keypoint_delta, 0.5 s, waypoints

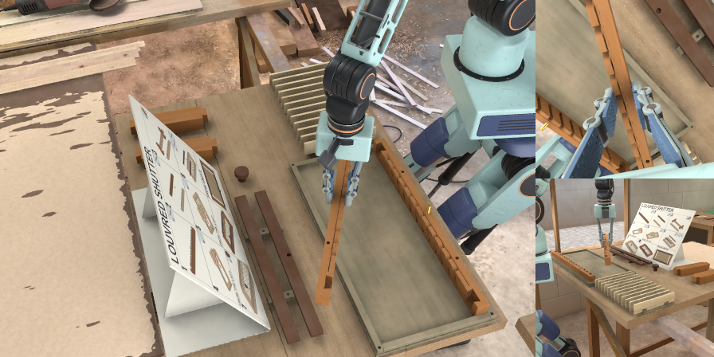R 116 942 843, 0 100 1, -98 0 20, 23. Camera 1056, -2 73 69, 100 2 0

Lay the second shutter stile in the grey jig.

R503508466486499513512499486
